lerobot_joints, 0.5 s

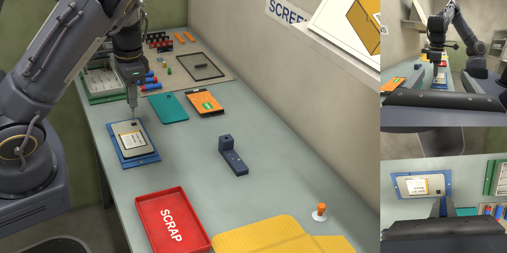R joints 4 33 39 115 -45 59 -107, 370 -72 78, 0 0 -100, 18 98 0, 12. L joints 20 38 1 110 53 89 -148, 371 100 163, -21 -98 0, -98 21 0, 94. Torso joints 499. Base. Camera -14 -908 640, 46 68 -58, 83 -55 1
{"right_j1.pos": 4.0, "right_j2.pos": 33.3, "right_j3.pos": 38.9, "right_j4.pos": 115.0, "right_j5.pos": -44.5, "right_j6.pos": 59.4, "right_j7.pos": -106.9, "right_grip.pos": 11, "left_j1.pos": 20.0, "left_j2.pos": 37.5, "left_j3.pos": 1.4, "left_j4.pos": 109.5, "left_j5.pos": 53.0, "left_j6.pos": 88.7, "left_j7.pos": -148.0, "left_grip.pos": 85, "t1.pos": 498.6, "forward.pos": 0.0, "left.pos": 0.0, "turn_left.pos": 0.0}

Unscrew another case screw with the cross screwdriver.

{"right_j1.pos": 4.6, "right_j2.pos": 25.5, "right_j3.pos": 44.2, "right_j4.pos": 109.1, "right_j5.pos": -35.4, "right_j6.pos": 70.1, "right_j7.pos": -113.3, "right_grip.pos": 0, "left_j1.pos": 20.0, "left_j2.pos": 37.5, "left_j3.pos": 1.4, "left_j4.pos": 109.5, "left_j5.pos": 53.0, "left_j6.pos": 88.8, "left_j7.pos": -147.9, "left_grip.pos": 85, "t1.pos": 498.4, "forward.pos": -0.1, "left.pos": -0.1, "turn_left.pos": 0.0}
